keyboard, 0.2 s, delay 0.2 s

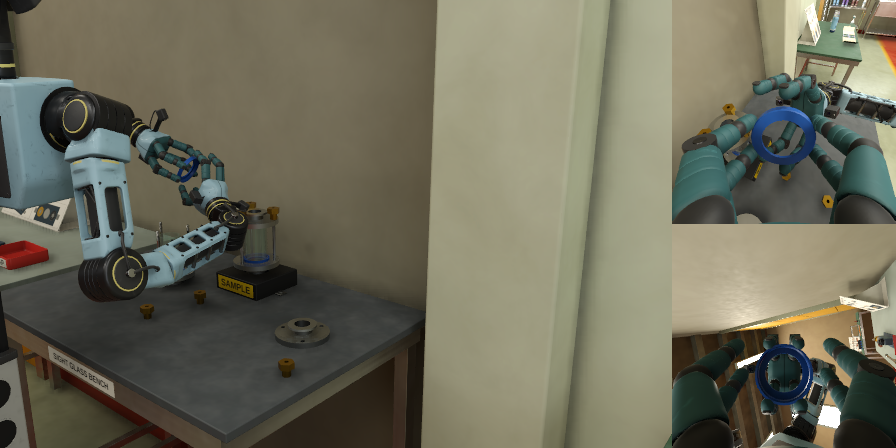R -328 297 1517, -46 -41 79, -47 87 17, 81, tips 19 -48 131, 19 49 131, -19 48 131, -19 -49 131. L -352 285 1516, 81 50 -31, -35 -1 -94, 54, tips 18 34 131, 19 -35 131, -19 -35 131, -19 35 131. Base. Camera 617, 0 27 96, 100 0 0

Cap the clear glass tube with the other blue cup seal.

R> d19 f18 s27 k4 e1 l2 L> a19 f17 w15 k3 q5 j9 x15
